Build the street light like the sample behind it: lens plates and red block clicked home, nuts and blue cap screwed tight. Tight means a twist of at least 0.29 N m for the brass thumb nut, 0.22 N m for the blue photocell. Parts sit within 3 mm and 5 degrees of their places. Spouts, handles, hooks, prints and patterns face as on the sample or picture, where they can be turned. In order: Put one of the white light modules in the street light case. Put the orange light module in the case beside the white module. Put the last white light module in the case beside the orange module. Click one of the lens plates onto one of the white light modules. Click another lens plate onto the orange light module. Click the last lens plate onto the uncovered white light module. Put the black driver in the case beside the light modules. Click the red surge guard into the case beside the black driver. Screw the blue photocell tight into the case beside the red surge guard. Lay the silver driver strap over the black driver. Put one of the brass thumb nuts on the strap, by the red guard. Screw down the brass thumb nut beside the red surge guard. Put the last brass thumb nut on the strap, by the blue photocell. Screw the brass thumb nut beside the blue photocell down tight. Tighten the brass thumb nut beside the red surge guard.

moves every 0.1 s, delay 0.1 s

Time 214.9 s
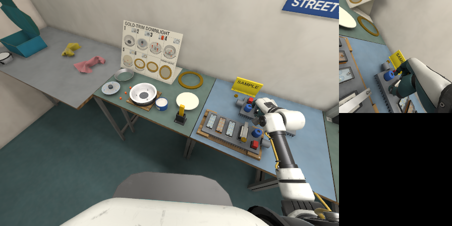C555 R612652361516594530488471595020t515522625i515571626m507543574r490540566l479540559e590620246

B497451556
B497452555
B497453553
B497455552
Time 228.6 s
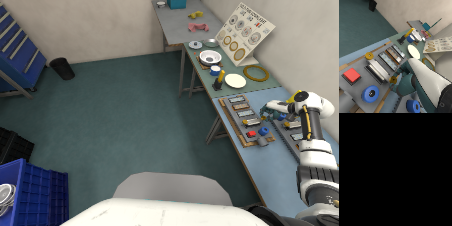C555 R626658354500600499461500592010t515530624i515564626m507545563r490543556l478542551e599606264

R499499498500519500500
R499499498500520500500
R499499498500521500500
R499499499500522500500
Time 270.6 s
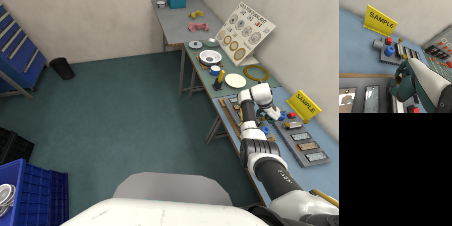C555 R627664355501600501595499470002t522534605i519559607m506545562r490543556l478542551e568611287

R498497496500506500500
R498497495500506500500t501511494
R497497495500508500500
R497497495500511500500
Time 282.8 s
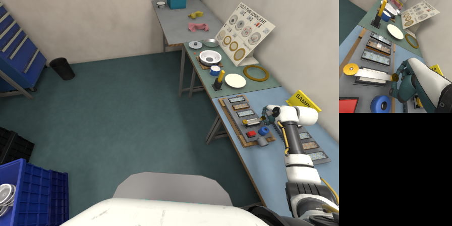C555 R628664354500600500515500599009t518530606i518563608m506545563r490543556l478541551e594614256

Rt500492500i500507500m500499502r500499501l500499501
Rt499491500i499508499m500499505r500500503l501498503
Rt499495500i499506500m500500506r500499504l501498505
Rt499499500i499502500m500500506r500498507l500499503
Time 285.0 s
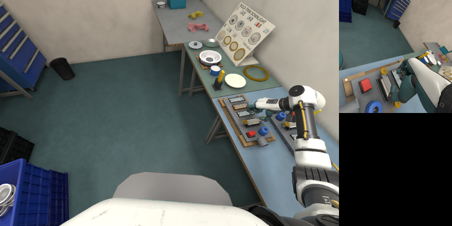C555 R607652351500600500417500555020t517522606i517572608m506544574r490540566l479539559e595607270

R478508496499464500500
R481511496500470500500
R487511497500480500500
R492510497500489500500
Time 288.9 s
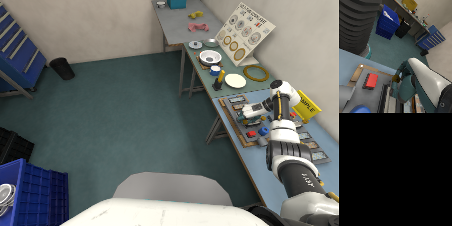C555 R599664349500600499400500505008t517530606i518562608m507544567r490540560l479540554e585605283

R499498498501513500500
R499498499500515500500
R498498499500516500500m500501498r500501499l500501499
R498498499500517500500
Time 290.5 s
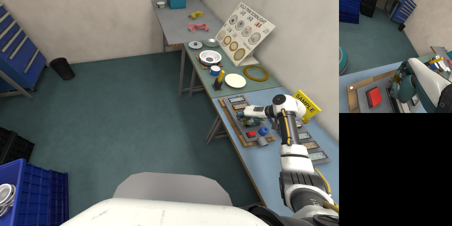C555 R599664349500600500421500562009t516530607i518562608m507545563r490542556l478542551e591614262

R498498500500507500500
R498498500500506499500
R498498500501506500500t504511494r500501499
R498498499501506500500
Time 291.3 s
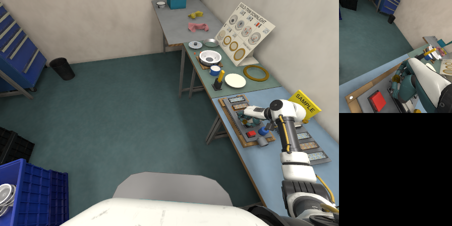C555 R599664349500600500435500576009t517530607i518562608m507545563r490543556l478542551e592615257

R498498500500506500500
R498498500500509500500
R498498499500515499500
R498498499500519499500
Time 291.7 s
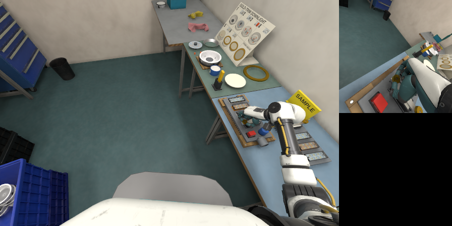C555 R599664349500600500442500581009t517530606i518563608m507545563r490543556l478542551e592616255

R498498500500520500500
R499498500500521500500
R499498500500522500500
R498498500500522499500
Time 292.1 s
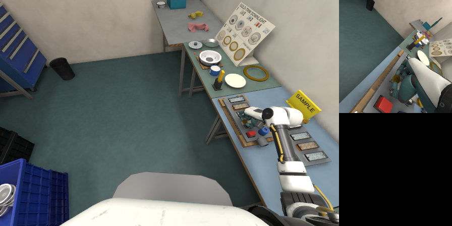C555 R599664349499600500468500595009t516530606i518563608m507545563r490543556l478542551e589620249

R498498499500521499500
R498498500500522499500
R499498500500522499500
R499498500500519499500
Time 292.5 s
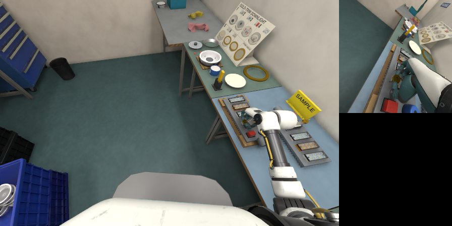C555 R599664349500600500493500600009t516530606i518563608m507545563r490543556l478542551e585622247

R499498500500513499500t505511495
R499498500500510500500
R499498500500508500500
R499498500499508499500
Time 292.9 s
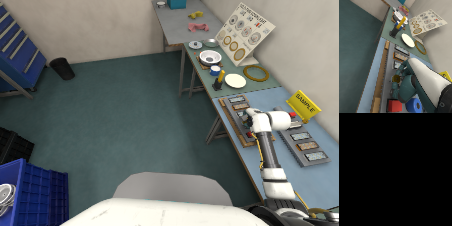C555 R599664349499600501514500599009t516530607i518563608m507545563r490543556l478542551e580625247

R499498500500497499500
hold
hold
hold
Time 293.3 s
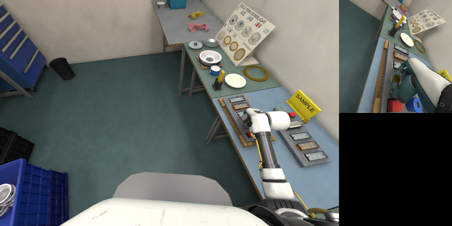C555 R599664349500600501512499599009t517530607i518563608m507545563r490543556l478542551e581625247

hold
R498498500500506500500
R498498499500511500500
R498498499500517500500
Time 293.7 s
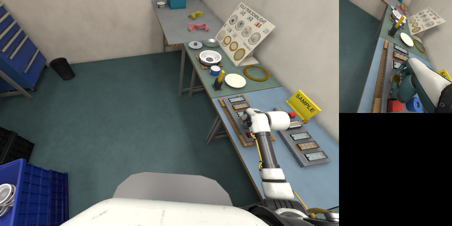C555 R599664349500600501516499599009t517530607i518563608m507545563r490543556l478542551e580625247

R499498499500520500500
R499498500500522500500
R499498500500522499500
R498498500500518499500
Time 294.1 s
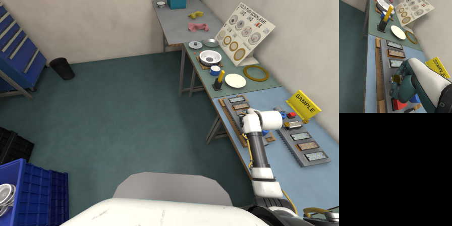C555 R599664349499600501540499592009t517530607i518563608m507545563r490543556l478542551e574628248

R498498500500513499500
R499498500500509500500
R499498500500499500500
hold
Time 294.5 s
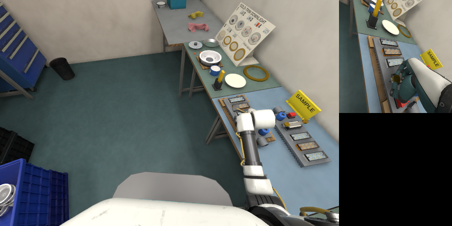C555 R599664349500600501554499584009t516530607i518563608m507545563r490543556l478542551e569629250

hold
hold
hold
R499498500500503500500t506513493i503486493
R499498500500507500500t506517491i503484491
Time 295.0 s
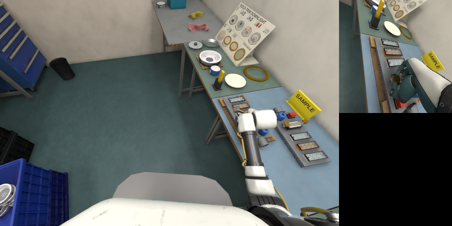C555 R599664349500600501550499587009t516530607i518563608m507545563r490543556l478542551e570629250

R499498500500510500500i503483491
R498498500500512500500
R498498500500513499500
R498498500500514499500
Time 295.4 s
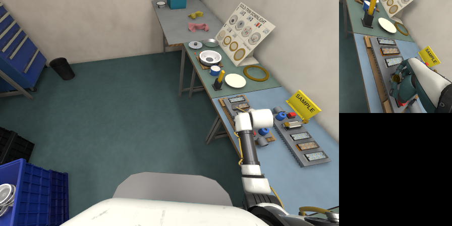C555 R599664348500600501561499580008t517530606i520562608m507545563r490543556l478542551e568629251

R498498501500514500500i501483490
R498498501500514500500
R499498500500514500500
R499498500499514500500
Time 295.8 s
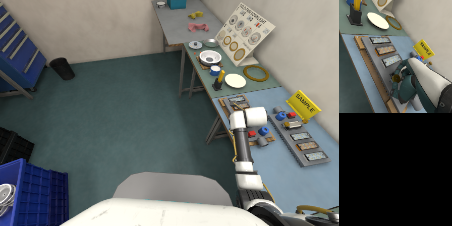C555 R599664349500600502575499566008t516530606i520563608m507545563r490543556l478542551e562630254

R500498500499514500500
R500498499499513499500
R500498499500513499500
R500498498500513500500
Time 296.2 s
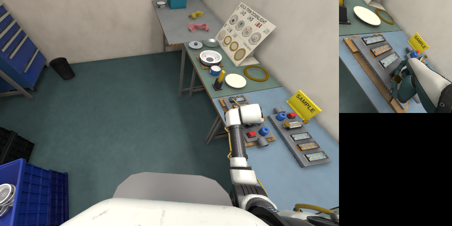C555 R599664349501600501585499552007t518531606i520561608m507545563r490543556l478542551e559630258

R500498498500509500500
hold
hold
R499498499500500500500t507515492
hold
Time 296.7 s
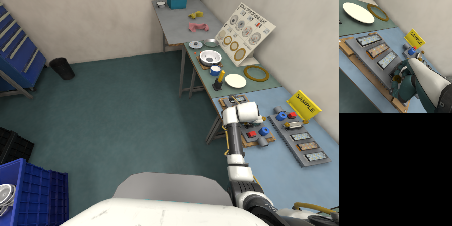C555 R599664349501600501589499546006t517532606i521561608m507545563r490543556l478542551e558630259

hold
hold
Rt505513495i501485492
Rt502506498i500494497
Rt499499500i498501500
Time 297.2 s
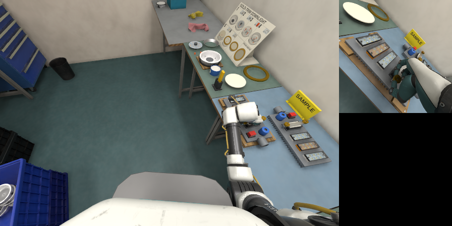C555 R599664349501600501589499546005t519532606i526559607m507545563r490543556l478542551e558630260

Rt499497499i495504500
Rt499495500i498504500
Rt500491499i498509499m500499504r500499504l500500502
Rt499492500i496510499m500499506l500499503
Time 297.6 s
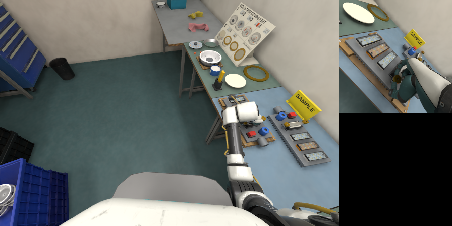C555 R599664349501600501589499546012t518528606i521565608m507545563r490543556l478542551e558630260

Rt499496501i497506500m500500507r500498507l501497504
Rt499499501i497501500m500500506l501498505
Rm500500505r500501503l500500503
Rm500500504r500500502l500500503
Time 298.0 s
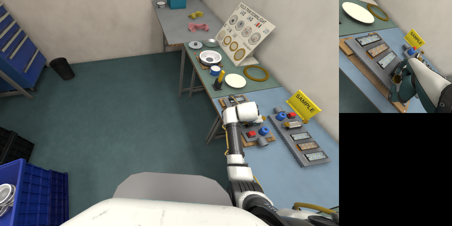C555 R599664349500600501589499546021t517522607i517572608m507544571r490541563l479539556e558630260

Rr500500502
Rl501499502
hold
R500498499500495500500r500499501
R500498499500480500500
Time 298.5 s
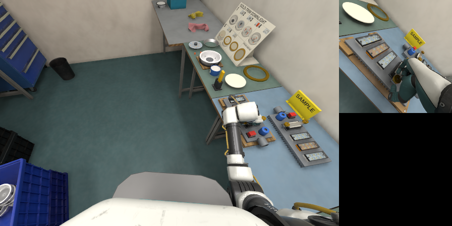C555 R599664349500600501589499546021t517522607i517572607m507544574r490541565l479539559e558630260

R501498498500466500500
R501498498500458500500
R500498499500456500500
R499498500500456500500
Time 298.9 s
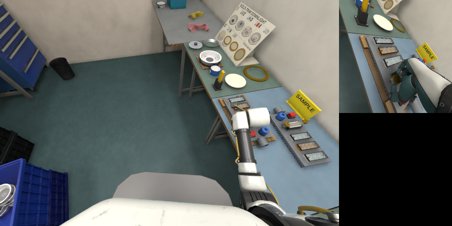C555 R600664349500600501560500580021t517522607i517572607m507544574r490540566l479539559e566630253

R499498501500456500500
R499498501500457500500
R499498501500458500500
R499498500500460500500
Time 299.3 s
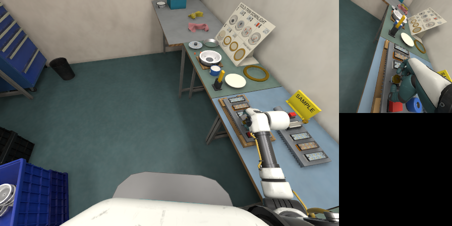C555 R599664349500600500506500600021t517522607i517572607m507544574r490540566l479539559e580625247

R499498500500463501500
R499498500500465501500
R499498501500466501500
R499498501500467500500
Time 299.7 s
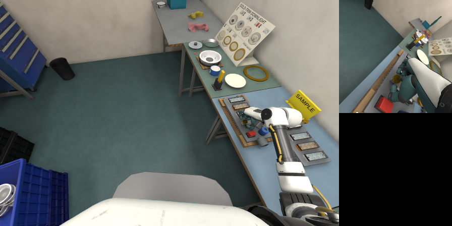C555 R599664349500600500453500588021t517522607i517572607m507544574r490540566l479539559e591617252

R499498500500468500500
R499498500500468500500
R499498500500471500500
R499498500500477500500
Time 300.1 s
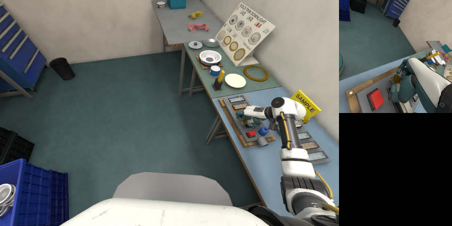C555 R599664349500600500423500564021t517522607i517572607m507544574r490540566l479539559e592614260

R499498499500484500500
R499498499500491500500
R499498499500495500500
hold
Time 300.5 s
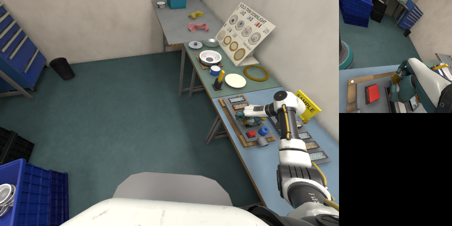C555 R599664349500600500412500548021t517522607i517572607m507544574r490540566l479539559e591612268

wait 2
Rt501505500i501495500
R498498499
Ri500495500
Rt500502500i500495500
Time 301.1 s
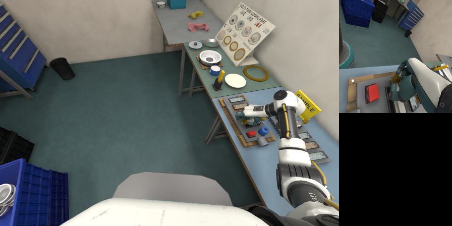C555 R599664349500600500412500547015t517526607i518568607m507544574r490540566l479539559e590612268

Ri500495500
Rt500502500i501495500
Rt500503500i500500501
Rt500501499i500498499
Rt500505497i501494497m500500498r500500498l500501498
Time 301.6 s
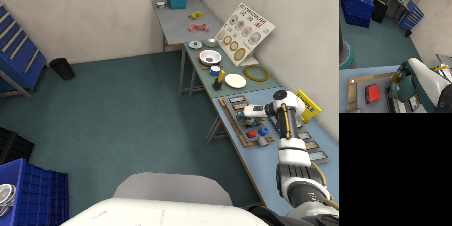C555 R599664349500600500412500547011t517528606i518563608m507544574r490540565l479539559e590612268

Rt501510495i502489494m500500497r500500497l501500497
Rt501511496m500500497l501500497
Rt501511496i502488495m500500497r500500497l501501497
Rm500500497r500500497l501500497
Rm500500497l500500498
R499498499m500500497r500500497l500500498
R499498499500502499500t502515492i503484491m500500497l500501498
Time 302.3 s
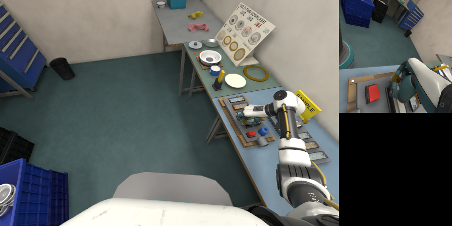C555 R599664349500600500412500547008t517530606i518562608m507544569r490540561l479539554e590612268

R499498499500505499500t502516492i503483490m500500497r500501497
R499498499500508500500i503483490m500500497
R498498498500510500500t502516492m500500497l500501499
R498498498501512500500m500501498r500501499
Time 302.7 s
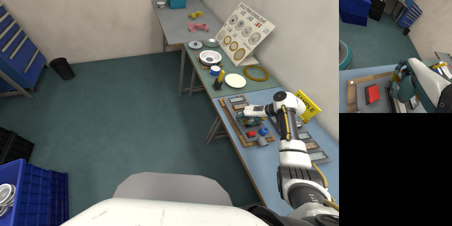C555 R599664349500600500414500552008t517530606i522562608m507544565r490541558l479540552e591612266

R498498499501513500500
R499498499500514500500
R499498500500514500500t505516492r499501499l500501499
R499498500500514500500
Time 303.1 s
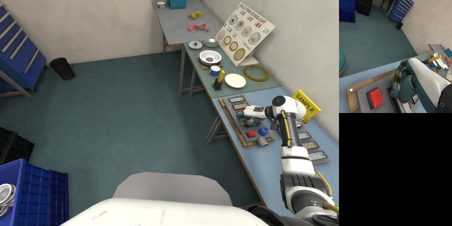C555 R599664349500600500426500567008t514530606i520562607m507545563r490541557l479541551e592615260

R499498500500514500500
R499498500500512500500
R499498500500510499500
R499498500501507499500t508516491r500501499
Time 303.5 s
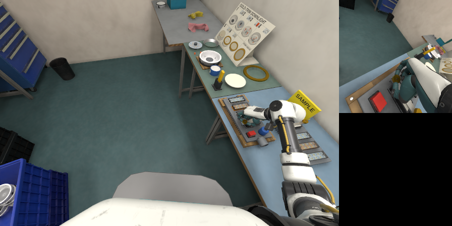C555 R599664349500600500437500577008t513530607i520562608m507545563r490542556l478542551e592616257

R499498500501506500500
R499498500500505500500
R499498500500505500500
R499498500500505500500
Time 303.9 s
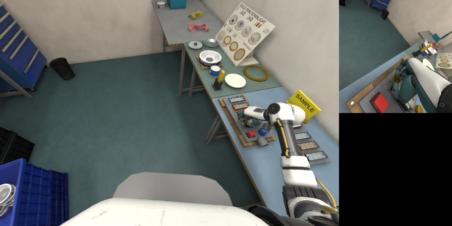C555 R599664349500600500443500582008t513531606i520562608m507545563r490543556l478542551e592616254

R499498500500506500500t510516491
R499498500500506500500
R499498500500506499500
R499498500500500500500
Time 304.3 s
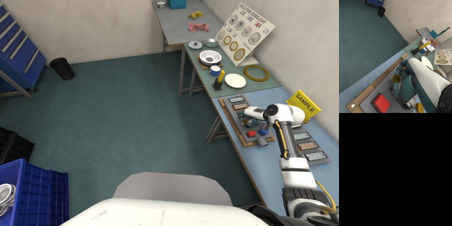C555 R599664349500600500448500585008t514530607i520562608m507545563r490543556l478542550e592617253

hold
hold
hold
Rt509517491i501483491
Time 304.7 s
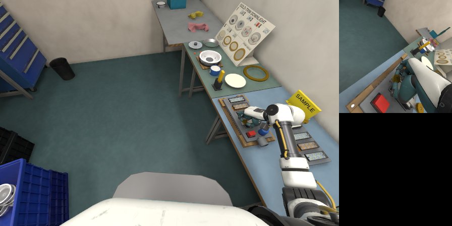C555 R599664349500600500447500585008t514530607i520562608m507545563r490543556l478542550e592617253

Rt510518490
R498498499500503500500t509519489i501481489
R497498499500505500500t509520489i500480487
R497498499500508500500
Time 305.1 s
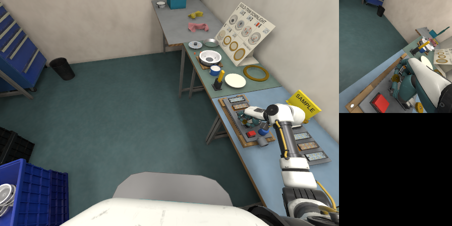C555 R599664349500600500449500586008t516530606i521562608m507545563r490543556l478542550e592617253

R498498499500511500500i502481489
R499498499500512500500
R499498499500513500500
R498498499500513499500
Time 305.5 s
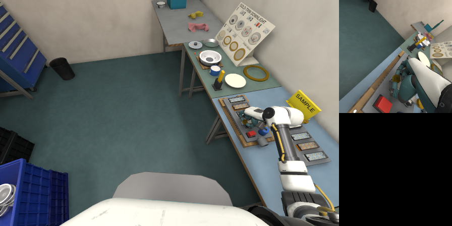C555 R599664349499600500460500591008t516530607i519562608m507545563r490543556l478542550e591618251

R499498500500513499500
R501498500500510499500
R501498500t504518491i503483490
hold
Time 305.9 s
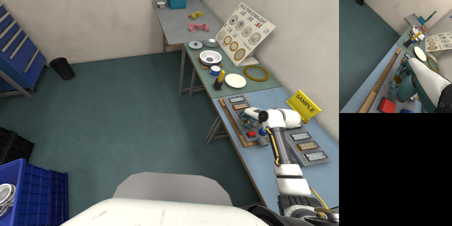C555 R599664349500600500473500596006t521531606i519561607m507545563r490543556l478542550e589620249

hold
hold
R499499500500500500500
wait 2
Rt502517490
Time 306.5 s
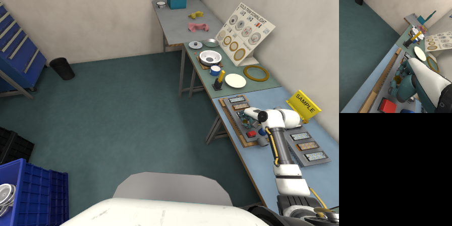C555 R599664349500600500472500596006t521532606i518561607m507545563r490543556l478542550e589620249

R499498500500500500500
hold
hold
hold
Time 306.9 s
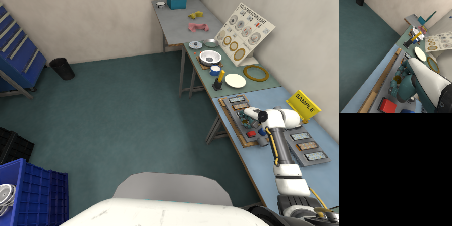C555 R598664349499600500472500596006t521532606i518561607m507545563r490543556l478542550e589620249

Rt502515494i503485492
Rt501506497i501493497
Rt500499500i500501500
R499499500t500497501i499502500
Rt500495500i499504499
Rt499491499i499510499m500499504r500499504l500499503
Rt497490499i499511499m500499506r500499503
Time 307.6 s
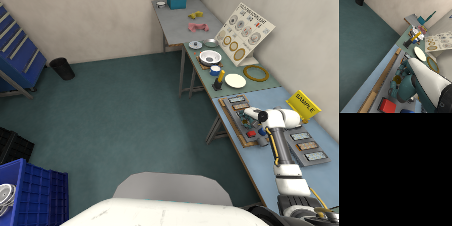C555 R598664349500600500472499596012t521528607i518564607m507545563r490543556l478542551e589620249

Rt497495500i499506500m500500506r500498507l501498506
Rt498500500m500500506r500499504l500499503
Ri500499501m500500505l501498504
Rt499501500m500499504r500500502l501499503
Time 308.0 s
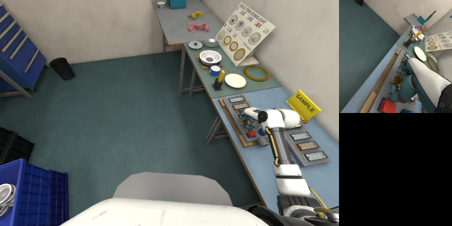C555 R598664349500600500472500596022t518521606i517573607m507544571r490541562l478540556e588620249

Rr500500502
Rr500500502
Rr500500502l500500501
R499493499t498491504i498509505
R500480499502501499500t499487512i498517516m500500501l500500501
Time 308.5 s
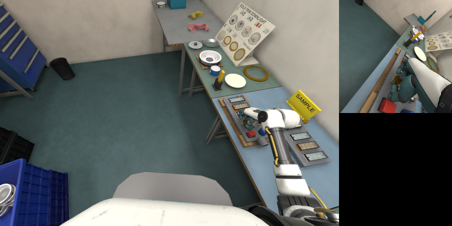C555 R598664349500600500472500596021t517522606i517572608m507543574r490541565l479539559e588620249

R501468497504501497500t499484516i499513515
R499462493508501495500t500490512
R495463488512500494500i501502503
R492469486515500493500i500502501
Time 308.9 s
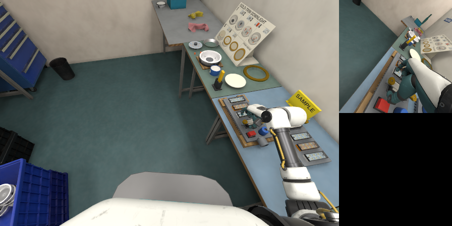C555 R599654348503600505473496596045t516506622i515588624m507543574r490541566l479539560e593617244

R491477486516500492500t500499501
R491484486518500491500
R491489486518500491500t499499500
R492494487516500492500
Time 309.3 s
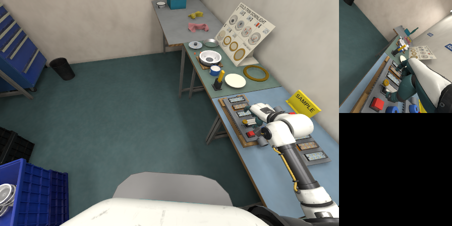C555 R597644344513595527472478593047t516504624i515590625m507543574r490541566l479539560e599613230

R494497490513500494500
R496499494509499496500
R497499497505499497500
hold
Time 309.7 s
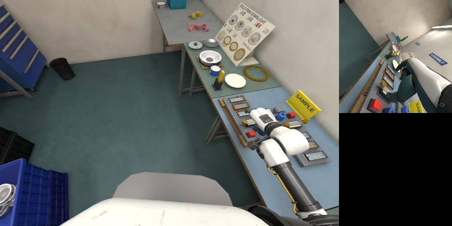C555 R595642340521587544469464588047t515504624i515590625m507543574r490541566l479539560e598612219

hold
hold
R499499500
hold
hold
